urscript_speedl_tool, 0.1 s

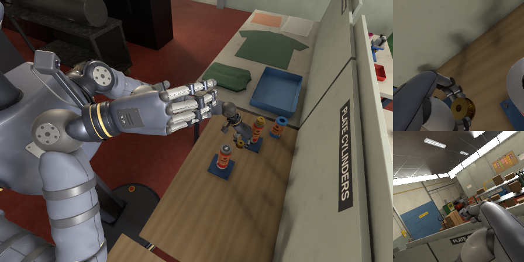R -17 220 280, 63 18 76, 76 -38 -53, 96, tips 15 -12 123, 21 106 124, 4 106 125, -13 107 122, -28 104 102. L 252 797 546, 1 100 0, -91 0 41, 31, tips 15 -22 125, 24 -67 126, 6 -69 126, -9 -41 57, -21 -41 52. Base. Camera 918, 2 79 62, 100 -2 0

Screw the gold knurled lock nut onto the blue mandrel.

speedl(in_tool([0.000, 0.000, 0.000, 0.00, 0.00, 0.00]), a=5) # right
rq_move(0) # right
set_thumb([0.000, 0.000, 0.000]) # right
set_index([0.000, 0.000, 0.000]) # right
set_middle([0.000, 0.000, 0.000]) # right
set_ring([0.000, 0.000, 0.000]) # right
set_little([0.000, 0.000, 0.000]) # right
speedl(in_tool([0.103, 0.013, -0.215, -0.03, 0.03, -0.42]), a=5) # left
rq_move(213) # left
set_thumb([0.000, 0.000, 0.000]) # left
set_index([0.000, 0.000, 0.000]) # left
set_middle([0.000, 0.000, 0.000]) # left
set_ring([0.000, 0.000, 0.000]) # left
set_little([0.000, 0.000, 0.000]) # left
set_base([0.000, 0.000, 0.00])
